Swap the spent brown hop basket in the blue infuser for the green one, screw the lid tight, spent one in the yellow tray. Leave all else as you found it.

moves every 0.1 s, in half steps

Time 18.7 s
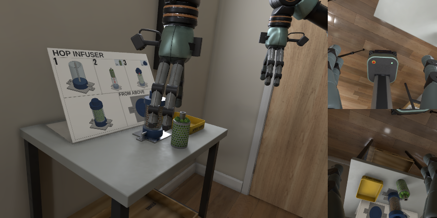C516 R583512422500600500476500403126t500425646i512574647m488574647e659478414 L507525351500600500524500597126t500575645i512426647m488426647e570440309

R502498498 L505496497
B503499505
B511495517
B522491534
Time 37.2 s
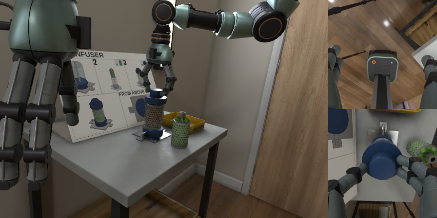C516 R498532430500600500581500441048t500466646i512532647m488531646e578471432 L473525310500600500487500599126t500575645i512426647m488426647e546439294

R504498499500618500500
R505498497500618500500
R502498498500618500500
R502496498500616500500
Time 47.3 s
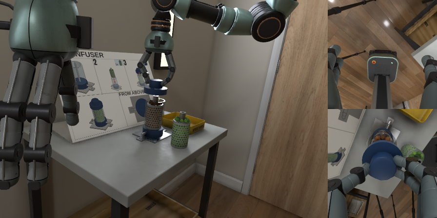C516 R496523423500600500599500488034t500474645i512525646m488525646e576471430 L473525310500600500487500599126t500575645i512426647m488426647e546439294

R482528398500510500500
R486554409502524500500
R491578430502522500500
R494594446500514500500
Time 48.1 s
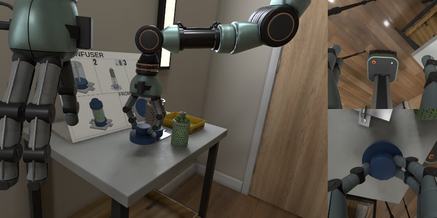C516 R492554397501600500596499472034t500474645i512525646m488525646e569477402 L473525310500600500487500599126t500575645i512426647m488426647e546439294

R501546494
R504528499
hold
hold
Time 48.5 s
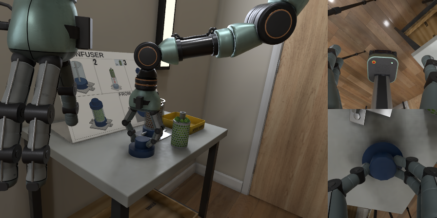C516 R492562397500600500596500471034t500474645i512525646m488525646e567476400 L473525310500600500487500599126t500575645i512426647m488426647e546439294

R502498498
hold
hold
Rt500521493i500484496m500483495
R502498500500498500500t500507498i500494499m500494499
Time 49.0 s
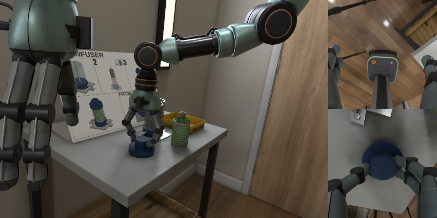C516 R491562397500600500596500472034t500474645i512525646m488525646e567476400 L473525310500600500487500599126t500575645i512426647m488426647e546439294

R502496500500500500500t500499500i500501500m500501500
R502494500t500498500i500502500m500502500
R502482498t500497500i500503500m500503500
R502466500t500502500i500498500m500498500
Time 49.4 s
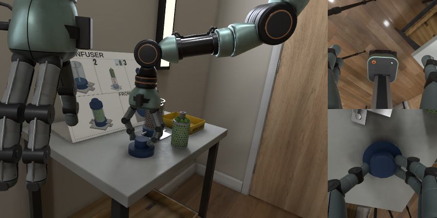C516 R491560397500600500596500471040t500470645i512528646m488528646e567476400 L473525310500600500487500599126t500575645i512426647m488426647e546439294

R506444511500498500500t500510498i500492499m500492499
R508428528500496500500t500516496i500487497m500487497
R511422548t500501500i500498500m500498500
R514424565500498500500t500499501i500500501m500499500
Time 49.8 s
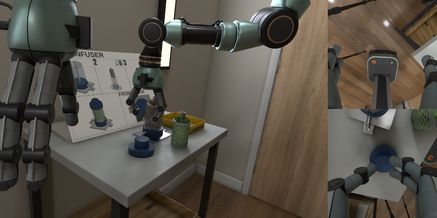C516 R493546404500600500596500473023t500480643i512520645m488520645e572478406 L473525310500600500487500599126t500575645i512426647m488426647e546439294

R514426575500498500500t500503500i500497500m500496500
R514426577t500500501i500499500m500499500
R516434579500498498500t500506499i500495499m500496499
R516446579t500496502i500503501m500504501
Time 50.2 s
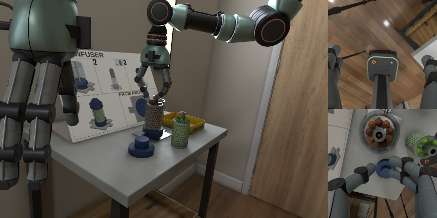C516 R495532420500600500597500475019t500482644i512518645m488517645e575475422 L473525310500600500487500599126t500575645i512426647m488426647e546439294

R515464571
R512486554500504500500
R507514530500506500500
R504534511500506500500
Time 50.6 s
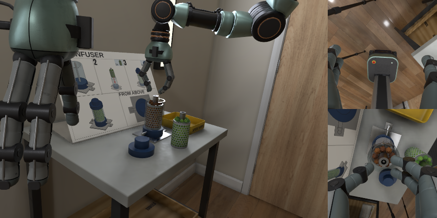C516 R497531431500600500596500472026t500478646i512521646m488521646e577470432 L473525310500600500487500599126t500575645i512426647m488426647e546439294

R504538499500506500500
R502526498
R502512498
hold
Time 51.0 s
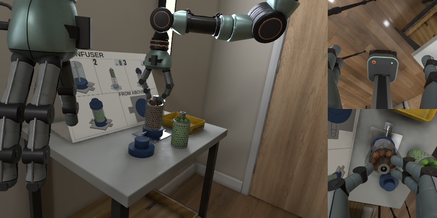C516 R497536430500600500595500470026t500478646i512521646m488521646e577471430 L473525310500600500487500599126t500575645i512426647m488426647e546439294

hold
Rt500505500i500496500m500497500
Rm500496500
Rt500506500i500495500
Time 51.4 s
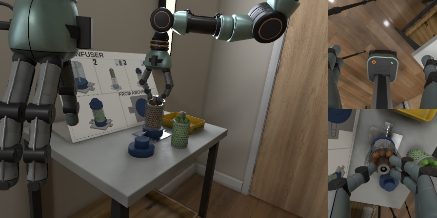C516 R497537430500600500595500470020t500482646i512518646m488519646e577472430 L473525310500600500487500599126t500575645i512426647m488426647e546439294

Rt500506500i500495500m500496500
R502498498500502500500t500506500i500495500m500496500
Rt500506500i500495500m500496500
Rt500500499i500498500m500496500
Rt500502499m500500501
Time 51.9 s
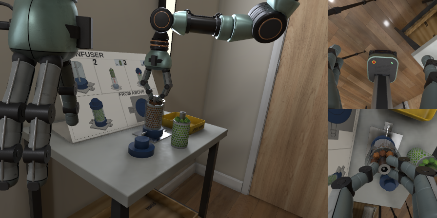C516 R497537430500600500595500469011t500486646i512514647m488515647e577472430 L473525310500600500487500599126t500575645i512426647m488426647e546439294

Rt500509497i500495498m500496499
Rt500516494i500490496m500492497
Rt500518491i500487494m500487494
Rt500517492
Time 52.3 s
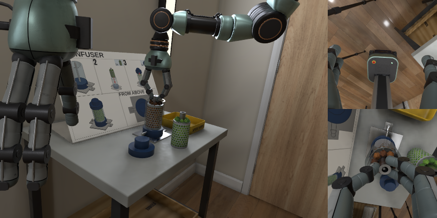C516 R497537431500600500595500469008t500489645i512513646m488514646e577472430 L473525310500600500487500599126t500575645i512426647m488426647e546439294

Rt500517492i500487495m500487495
Rt500512495i500491497m500491497
hold
R504494499
R504480499500498500500
R502464498500494500500t500514494i500490497m500489496
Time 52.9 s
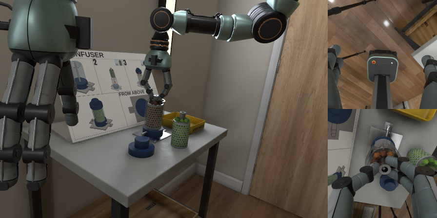C516 R497536431500600500595500469008t500488646i512513646m488514646e577471431 L473525310500600500487500599126t500575645i512426647m488426647e546439294

R502444498500492500500t500516493i500489496m500488495
R504428499500490500500t500512495i500491497m500490496
R504420499500490500500
R502420498500490500500t500513494i500489496m500489496
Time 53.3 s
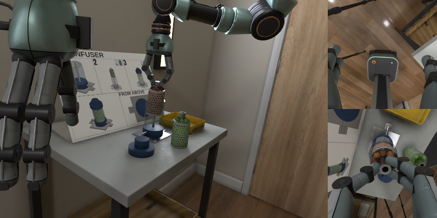C516 R497525430500600500597500475008t500489645i512513647m488514646e577468436 L473525310500600500487500599126t500575645i512426647m488426647e546439294

R500422498500490500500t500515493i500488495m500488495
R502424500500488500500t500516492i500487494m500486494
R511440508500488500500
R523460520500488500500i500487495
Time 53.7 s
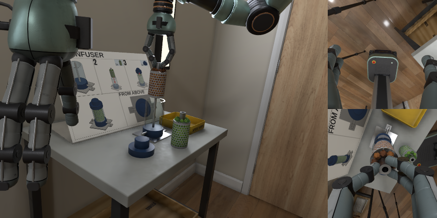C516 R498508431500600500599500484007t500489645i512513646m488514646e576464442 L473525310500600500487500599126t500575645i512426647m488426647e546439294

R544482543500488500500
R561500562500486500500
R566524569
R563546565500500500500
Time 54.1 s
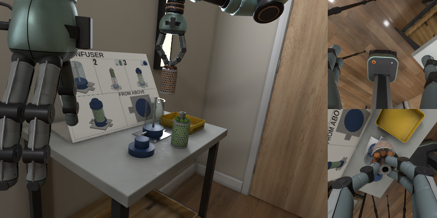C516 R506507441500600501600500492007t500489645i512513646m488514646e587451458 L473525310500600500487500599126t500575645i512426647m488426647e546439294

R557562560500508500500
R552568553498512500500
R551568551500514500500
R549564550500512500500
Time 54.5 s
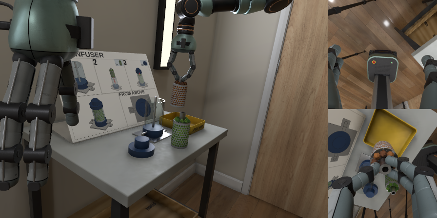C516 R518521453500600500599500486007t500489645i512513646m488514646e595442465 L473525310500600500487500599126t500575645i512426647m488426647e546439294

R540548539500508500500
R528530527500506500500
R514512512
hold
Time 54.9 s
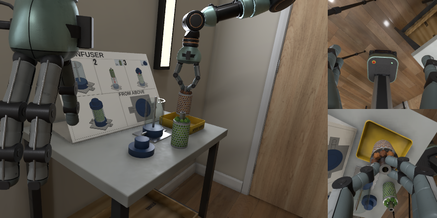C516 R525531461500600500598500480007t500489645i512513646m488514646e598441465 L473525310500600500487500599126t500575645i512426647m488426647e546439294

R503496496
hold
hold
hold
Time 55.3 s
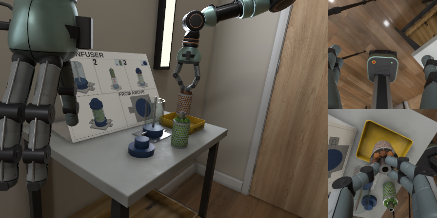C516 R525531461500600500598500480007t500489645i512513646m488514646e598441465 L473525310500600500487500599126t500575645i512426647m488426647e546439294

R502512498500504500500
R502528498500510500500
R502544498500514502500
R502548498502516502500
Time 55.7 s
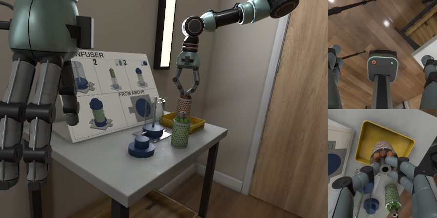C516 R525535461501600499597499476007t500489645i512513646m488514646e599448462 L473525310500600500487500599126t500575645i512426647m488426647e546439294

R503538496502512500500
R503524496500508500500
R502510498500504500500
hold
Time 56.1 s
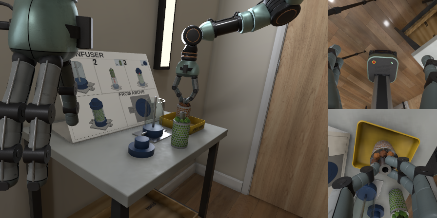C516 R524543461500600500595500468007t500489645i512513646m488514646e598454457 L473525310500600500487500599126t500575645i512426647m488426647e546439294

R504498499
hold
Rt500512495i500490496m500489496
Rt500504499i500497499m500496499
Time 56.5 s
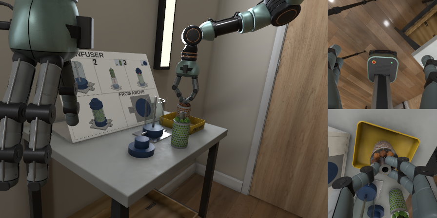C516 R525543461500600500595500468007t500489645i512513646m488514646e598454457 L473525310500600500487500599126t500575645i512426647m488426647e546439294

R502498500500498500500t500499500i500501500m500501500
Rt500498500i500502500m500502500
R504496499500500500500t500497499i500503500m500503500
R504484499500498500500t500497500i500504500m500504500
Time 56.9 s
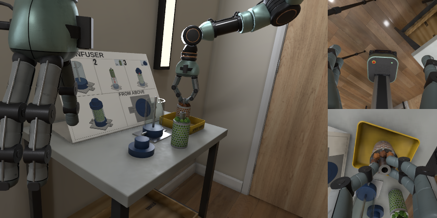C516 R525543461501600500595499469012t500486646i512515647m488516647e598454457 L473525310500600500487500599126t500575645i512426647m488426647e546439294

R503470496502494500500t500486500i500513500m500513500
R500456488502490500500t500486500i500512500
R500452472500486500500m500508500
R499466445498486500500
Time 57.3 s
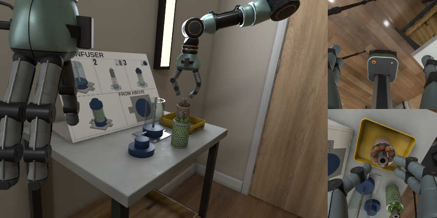C516 R524536458500600501597500475037t500472646i512526647m488528647e599448461 L473525310500600500487500599126t500575645i512426647m488426647e546439294

R498490421498490500500
R495502404500494500500
R496504400500494500500
R494504396500492502500
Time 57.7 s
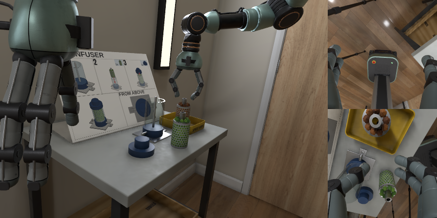C516 R523535440501600500598499481040t500471646i512528647m488528647e600459453 L473525310500600500487500599126t500575645i512426647m488426647e546439294

R496504398500492500500
R496506400500494500500
R496504408500494500500
R497504429
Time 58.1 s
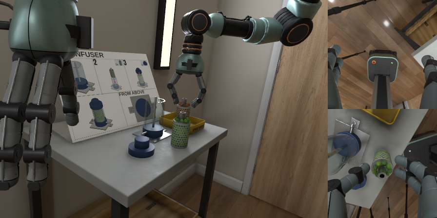C516 R522537420500600500599500486040t500471646i512528647m488528647e600473436 L473525310500600500487500599126t500575645i512426647m488426647e546439294

R499502453500496500500
R501500480
R503498494
hold
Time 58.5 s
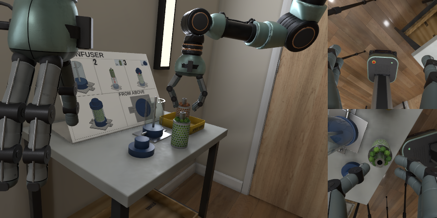C516 R521537414500600500599500488040t500471646i512528647m488528647e600476429 L473525310500600500487500599126t500575645i512426647m488426647e546439294

R502498498
Rt500503500i500497500m500497500
R496504497500502500500t500504499i500497499m500497499
R492510499500504500500t500503500i500497500m500497500
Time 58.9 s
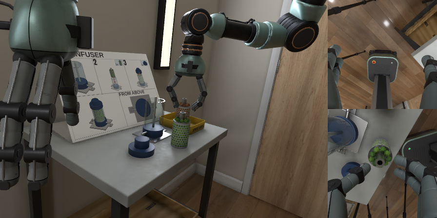C516 R521538414500600500599500487036t500473645i512526646m488526646e599476429 L473525310500600500487500599126t500575645i512426647m488426647e546439294

R492518499500506500500t500502500i500498500
R496524499502506500500t500507498i500495499m500495499
R500524500502506502500t500501500i500499500m500499500
R502518498t500506498i500495499m500495499
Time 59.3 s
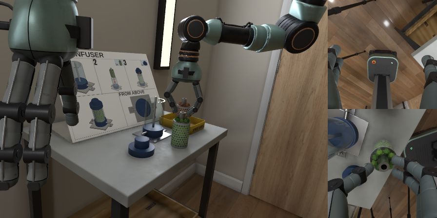C516 R519542414500600500599500483028t500478644i512522646m488523646e598478426 L473525310500600500487500599126t500575645i512426647m488426647e546439294

R504510499500502500500t500499501i500500501m500499501
R502502498t500503500i500497500m500497500
Rt500497501i500501500m500501500
Rt500502501i500497500m500497500
Rt500503501i500496501m500496501
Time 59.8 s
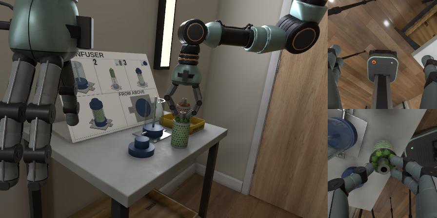C516 R520544414500600500598500482026t500478645i512521646m488521646e598478425 L473525310500600500487500599126t500575645i512426647m488426647e546439294

hold
Rt500505500i500495500m500495500
Rt500505500i500494500m500494500
Rt500505500i500494500m500494500
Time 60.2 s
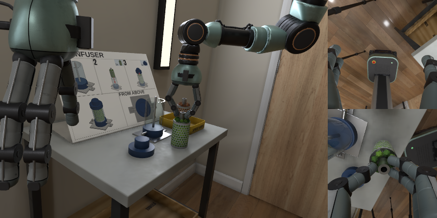C516 R520544414500600500598500482016t500483646i512516647m488516647e598478425 L473525310500600500487500599126t500575645i512426647m488426647e546439294

Rt500505500i500495500m500494500
Rt500501500m500499500
Rt500506498i500496498m500495498
Rt500511494i500492496m500490495
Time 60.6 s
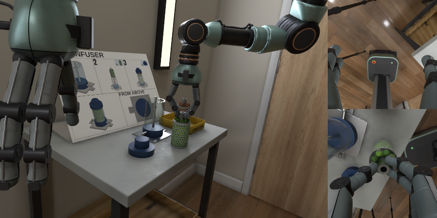C516 R520544414500600500598500482011t500485646i512513647m488514648e598478425 L473525310500600500487500599126t500575645i512426647m488426647e546439294

Rt500516492i500489495m500487494
Rt500515493
Rm500487495
hold
hold
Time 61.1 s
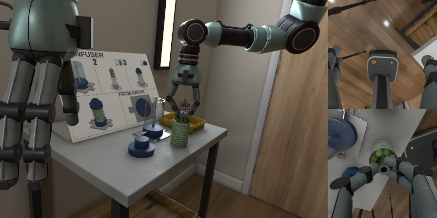C516 R520544414500600500598500482008t500487645i512511646m488513647e598478425 L473525310500600500487500599126t500575645i512426647m488426647e546439294

R502484498500498500500
R502466498500496500500
R500440500500490500500
R498420502500486500500
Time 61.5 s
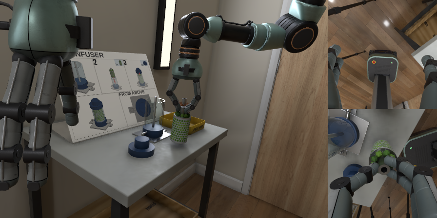C516 R519538414500600500599500486008t500487645i512511646m488513647e598477428 L473525310500600500487500599126t500575645i512426647m488426647e546439294

R493404507500482500500
R488402510500482500500
R479402517500486500500
R470410522500490500500
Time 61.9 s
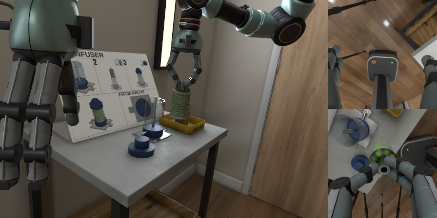C516 R516518417500600500600500497007t500487645i512511646m488513647e593471438 L473525310500600500487500599126t500575645i512426647m488426647e546439294

R457422530500498500500
R445440538500508500500
R436466545500516500500
R438488545500520500500
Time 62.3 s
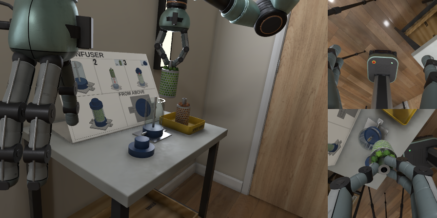C516 R505506425500600500600500494007t500487645i512511646m488513647e581465443 L473525310500600500487500599126t500575645i512426647m488426647e546439294

R452500533500516500500
R470500522500512500500
R488498510
hold
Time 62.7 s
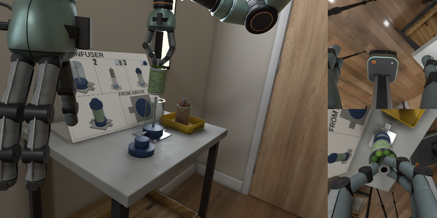C516 R497507430501600499599499485007t500487645i512511646m488513647e575464441 L473525310500600500487500599126t500575645i512426647m488426647e546439294

R504496499502500502500
hold
R503498496
R505502497
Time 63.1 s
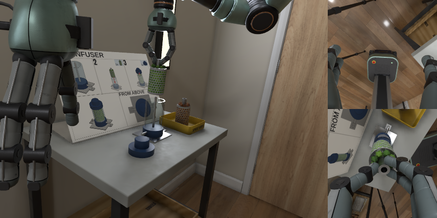C516 R497507430500600500599500485007t500487645i512511646m488513647e575464441 L473525310500600500487500599126t500575645i512426647m488426647e546439294

R505506497
R507508497
R505508497
R504506499
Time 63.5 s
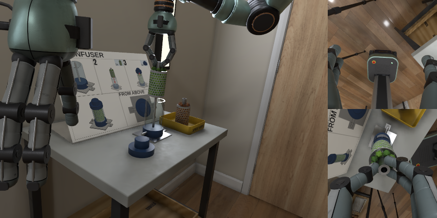C516 R498509430500600500599500485007t500487645i512511646m488513647e576465441 L473525310500600500487500599126t500575645i512426647m488426647e546439294

R502506498
R502506498
R502504498
R502504498
